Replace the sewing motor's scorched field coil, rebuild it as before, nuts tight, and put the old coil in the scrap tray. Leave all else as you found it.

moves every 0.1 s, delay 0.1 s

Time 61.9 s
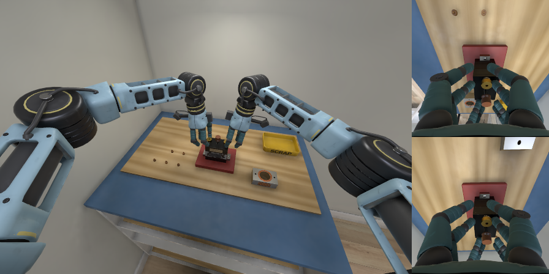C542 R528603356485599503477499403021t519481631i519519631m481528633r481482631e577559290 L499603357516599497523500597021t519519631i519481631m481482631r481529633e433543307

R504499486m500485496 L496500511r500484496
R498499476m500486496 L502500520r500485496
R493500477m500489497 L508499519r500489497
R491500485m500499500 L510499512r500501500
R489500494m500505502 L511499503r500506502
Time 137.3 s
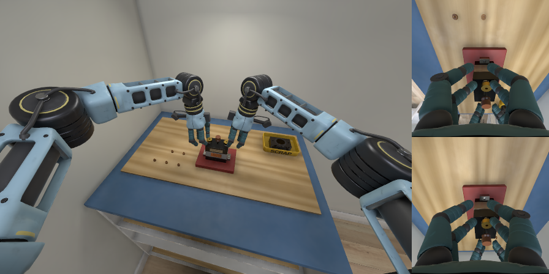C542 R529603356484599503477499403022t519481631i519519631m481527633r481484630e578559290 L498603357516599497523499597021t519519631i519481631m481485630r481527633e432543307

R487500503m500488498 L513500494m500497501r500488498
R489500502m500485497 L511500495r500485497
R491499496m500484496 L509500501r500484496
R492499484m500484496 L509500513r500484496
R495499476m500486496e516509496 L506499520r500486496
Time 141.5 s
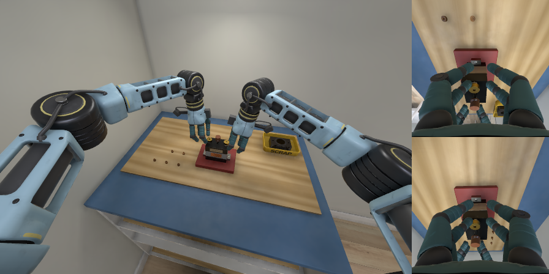C542 R529603350484599504476500403022t519481631i519519631m481518631r481480632e584561288 L498603363516599496523500597021t519519631i519481631m481478632r481519631e437545308

R498499515r500501500 L501499482m500503499
R492499508r500494502 L507499489m500495502
R489499505r500492502 L512500492m500493502
R486500503m500494499 L515500493m500494502r500494499
R486500503m500490498 L514500494m500496501r500490498
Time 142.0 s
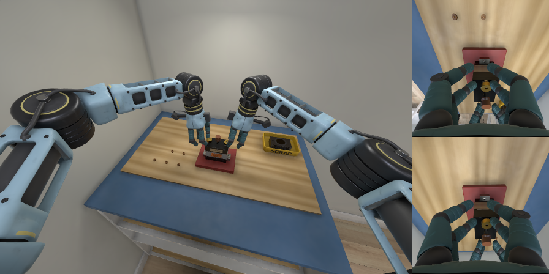C542 R529603356484599503477499403022t519481631i519519631m481527633r481485630e577560290 L498603357516599497522499597021t519519631i519481631m481485630r481527632e432544307

R488499503m500486497 L512500494r500487498
R490499501m500485496 L510500496r500485497
R492499490m500484496 L509500507r500484497
R493499478m500484496 L508500519r500485496
R498499476m500487496 L504499521r500487497
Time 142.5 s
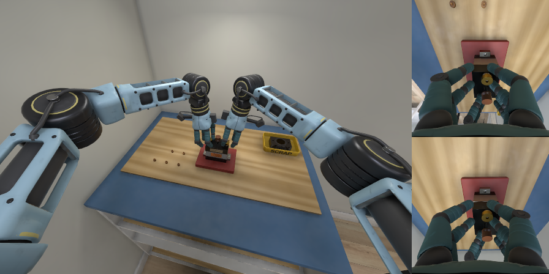C542 R524603357484599503477500403022t519481631i519519631m481522631r481481631e574559291 L503603356516599497523500597021t519519631i519481631m481481631r481522632e436544308

R503499481m500496499 L499499515r500496499
R508499489m500505502 L493500507r500505501
R511500492m500508503 L488500504r500508502
R513500493m500507502r500508499 L485500504m500506499
R513500494r500512498 L485500504m500510498
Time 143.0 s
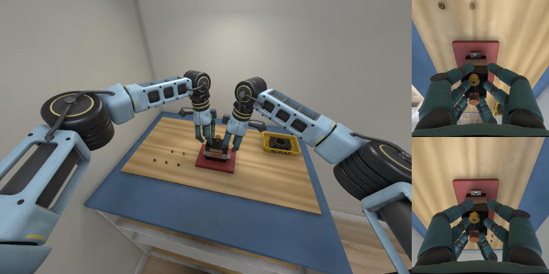C542 R524603351484599504477500403022t519481631i519519631m481515630r481472633e580561289 L503603362516599496523500597021t519519631i519481631m481473632r481515630e441546308

R511500495r500514497 L487500504m500513497
R509500497r500516497 L489500501m500515497
R508500507r500515496 L490499490m500516496
R508500519r500514496 L491499479m500516496e479491496
R504500521 L496499476m500513496e482491496
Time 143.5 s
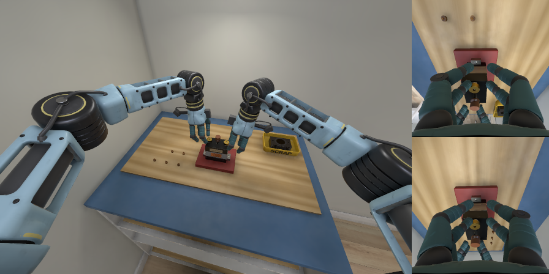C542 R529603350484599504476500403022t519481631i519519631m481519631r481480632e584561288 L498603363516599496524500597021t519519631i519481631m481478632r481519631e437546308

R498499515r500501500 L501499481m500503499e492494498
R492499507r500494502 L507499489m500495502
R489499504r500493502 L512499493m500492502
R486500503m500494499r500494502 L515500494m500493502r500494499
R486500504m500490498 L515500494r500490498
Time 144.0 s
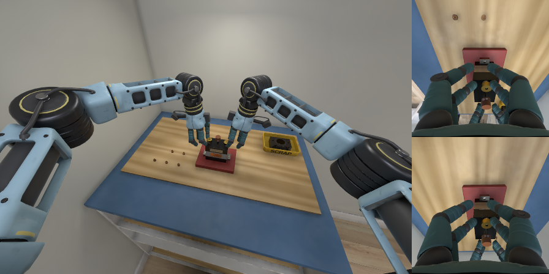C542 R529603356484599503477499403022t519481631i519519631m481527632r481484630e578560290 L498603357516599497523499597021t519519631i519481631m481485630r481527632e432543307

R488499503m500487498 L513500494r500487497
R490499501m500485497r500499500 L511500496r500485497
R492499490m500483496 L510500506r500484496
R493499478m500484496 L508500518r500485496
R498499476m500488496 L504499521500500500500r500488496
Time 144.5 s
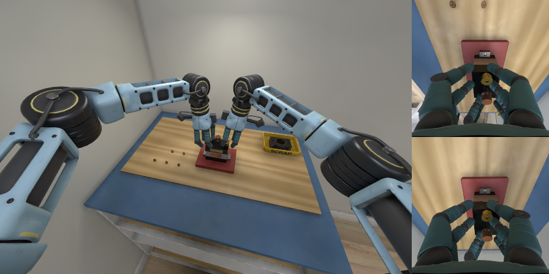C542 R524603357484599503477500403022t519481631i519519631m481521632r481481631e574559291 L503603356516599497523500597021t519519631i519481631m481481631r481522632e437543308

R503499481m500496499 L499499515r500496499
R508499489m500505501 L493499508r500504501
R510500493m500507502 L488500504r500507502
R510500500m500507502r500508498 L487500497m500506499r500507502
R508500507r500511498 L490500490m500510498
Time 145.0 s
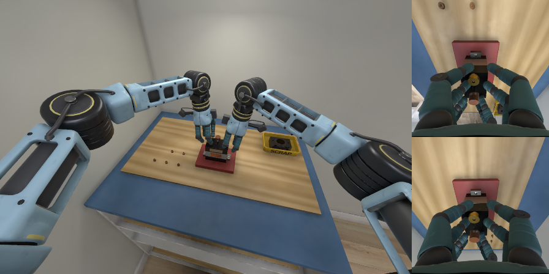C542 R524603351484599504477500403022t519481631i519519631m481515630r481472633e580561289 L503603362516599496523500597021t519519631i519481631m481473632r481515630e441545308

R504500509r500513497 L494500489m500512497
Rr500512497 Lm500511497
Lm500508498
Rr500506498 L500499497
hold
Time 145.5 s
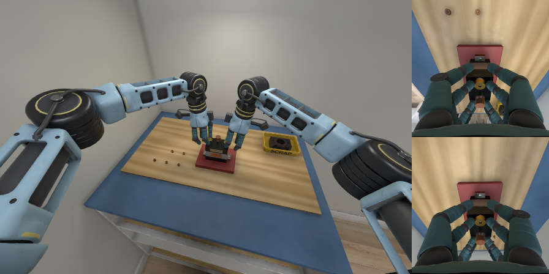C542 R527603353484599503477500403022t519481631i519519631m481519631r481483631e579560290 L500603360516599497523500597021t519519631i519481631m481482631r481519631e437544308

Rr500504499
Lm500503499
Rt500506500i500495500m500495500r500501500 L500499499t500495500i500504500m500501500r500495500
R500499498500502499500r500499500 L500499500500502501500m500499500
R500499498500504499500t500503500i500498500m500497500r500501500 L500499500500504501500i500504500
R500499497500506499500t500501498i500496498m500495498r500506498 L500499500500506501500t500499499i500502499m500504499r500497499
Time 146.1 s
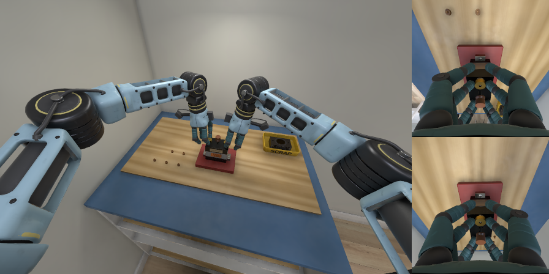C542 R526603353485599504476500403014t519485631i519515631m481517632r481482631e579560290 L500603360515599496524500597015t519515631i519484631m481481631r481517631e437544308

R499499497500511499500t500505497i500491496m500489495r500513496 L501499501500512501500t500496498i500507497m500511497r500491496
R499499495500521499500t500509495i500484492m500482491r500519492 L502499502501521501500t500492496i500513494m500517494r500484493
R497499494500531499500t500509496i500485493m500481492r500520492 L503499504501531502500t500490496i500516493m500520492r500481492
R496499493499539499500i500491496m500482492r500519492 L504499504501539502500i500512495r500482492
R495499493499544499500t500501500i500498499m500485494r500516494 L505499504501544502500t500496498i500506497
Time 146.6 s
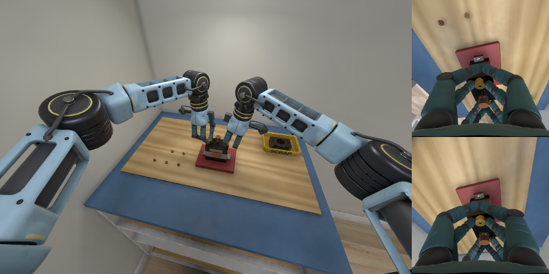C542 R526603352488599507451500413000t519492627i519504626m481516631r481484631e580560289 L501603361512599493549500587000t519508628i519495626m481483631r481515630e441545308

R494499493498546498500t500495502i500507503m500495498r500506498 L505499504502546501500t500502501i500498501m500512496r500490496
R493498494498544498500t500494503i500509504m500497499r500504499 L506499503502544501500t500506502i500491503m500504499r500498499
R493498495498540499500 L505499502502540501500
R495499497499532499500t500501500i500499500m500490497r500510497 L504499501502531501500t500503501i500496502m500507498r500495498
Rt500507497i500489495m500483493r500517493 L503499500502519500500t500496498i500506497m500514494r500487495
